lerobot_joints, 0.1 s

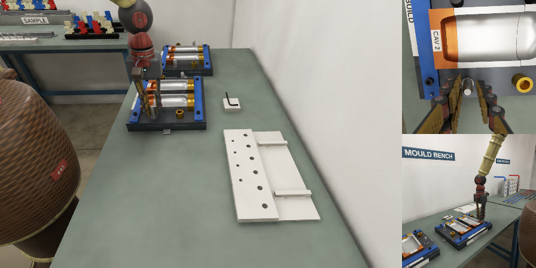R joints -31 11 42 104 0 23 -66, 415 232 73, -1 0 -100, 99 12 -1, 24. Torso joints 321. Camera 629 -333 481, -7 74 -67, 100 9 -1
{"j1.pos": -30.9, "j2.pos": 10.7, "j3.pos": 41.7, "j4.pos": 104.2, "j5.pos": 0.4, "j6.pos": 23.5, "j7.pos": -66.1, "grip.pos": 18, "t1.pos": 320.7}

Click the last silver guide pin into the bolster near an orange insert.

{"j1.pos": -30.9, "j2.pos": 10.6, "j3.pos": 41.8, "j4.pos": 104.3, "j5.pos": 0.4, "j6.pos": 23.4, "j7.pos": -66.1, "grip.pos": 18, "t1.pos": 320.7}
